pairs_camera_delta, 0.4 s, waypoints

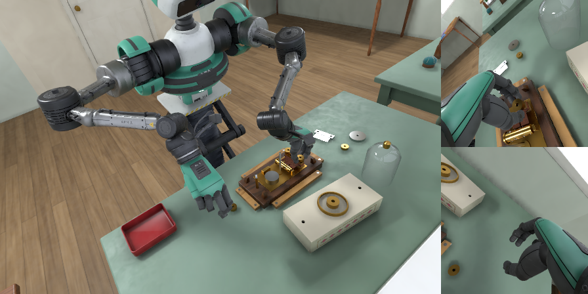R -7 139 657, 15 75 64, 56 47 -68, 38, tips 15 20 124, 23 74 125, 6 73 125, -10 40 66, -21 39 59. L 254 30 846, 16 75 64, -76 51 -41, 19, tips 15 -27 125, 24 -62 126, 7 -60 125, -10 -43 56, -22 -42 51. Base. Camera 674, -16 -75 -64

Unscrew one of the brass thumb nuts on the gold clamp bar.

R: position x=+0 y=+0 z=+0 thumb thumb_x=+0 thumb_y=+0 thumb_z=+0 index index_x=+0 index_y=+0 index_z=+0 middle middle_x=+0 middle_y=+0 middle_z=+0 ring ring_x=+0 ring_y=+0 ring_z=+0 little little_x=+0 little_y=+0 little_z=+0 | L: position x=+1 y=+1 z=-1 rotation rx=+3.2 ry=+14.9 rz=+12.8 grip=+8 thumb thumb_x=+0 thumb_y=+4 thumb_z=-1 index index_x=-1 index_y=-5 index_z=-1 middle middle_x=+0 middle_y=-5 middle_z=-1 ring ring_x=+0 ring_y=+1 ring_z=+0 little little_x=+0 little_y=+0 little_z=+0 | base forward=+0 left=+0 turn_left=+0.0
